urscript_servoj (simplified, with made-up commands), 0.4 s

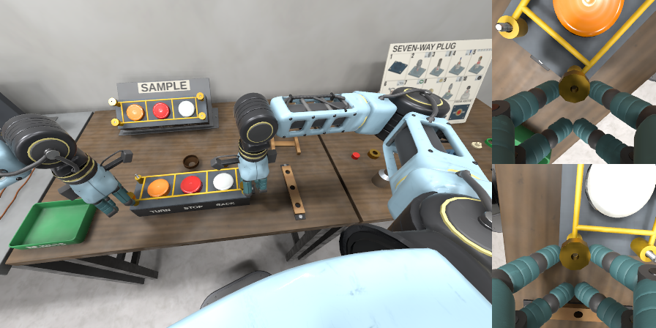R joints 78 53 -79 133 85 -96 91, 344 -146 96, 1 0 -100, 98 -21 1, 20, tips 18 -17 131, 19 19 131, -19 8 128, -19 -7 128. L joints 96 52 -97 114 -88 86 -95, 431 177 96, 0 0 -100, -92 -39 0, 20, tips 19 18 131, 19 -18 131, -19 -9 128, -19 7 128. Torso joints 683. Base. Camera 120 -30 525, 54 -24 -80, -41 -91 0
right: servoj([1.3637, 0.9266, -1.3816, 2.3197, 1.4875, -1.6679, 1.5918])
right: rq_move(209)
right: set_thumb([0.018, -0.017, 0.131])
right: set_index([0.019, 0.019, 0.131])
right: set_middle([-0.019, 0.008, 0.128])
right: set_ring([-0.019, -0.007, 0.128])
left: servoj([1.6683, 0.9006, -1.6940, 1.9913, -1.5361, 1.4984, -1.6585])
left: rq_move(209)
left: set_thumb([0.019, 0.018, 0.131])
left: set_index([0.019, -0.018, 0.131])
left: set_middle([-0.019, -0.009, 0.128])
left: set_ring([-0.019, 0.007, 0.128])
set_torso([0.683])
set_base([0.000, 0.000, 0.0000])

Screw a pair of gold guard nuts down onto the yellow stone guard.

right: servoj([1.3364, 0.8777, -1.3727, 2.3453, 1.4735, -1.6843, 2.7922])
right: rq_move(243)
right: set_thumb([0.019, -0.012, 0.129])
right: set_index([0.017, 0.009, 0.128])
right: set_middle([-0.019, 0.007, 0.127])
left: servoj([1.6465, 0.8377, -1.6803, 1.8836, -1.5378, 1.5049, -2.8371])
left: rq_move(243)
left: set_thumb([0.019, 0.013, 0.129])
left: set_index([0.019, -0.009, 0.129])
left: set_ring([-0.019, 0.007, 0.127])
set_torso([0.685])
set_base([0.000, 0.000, -0.0003])
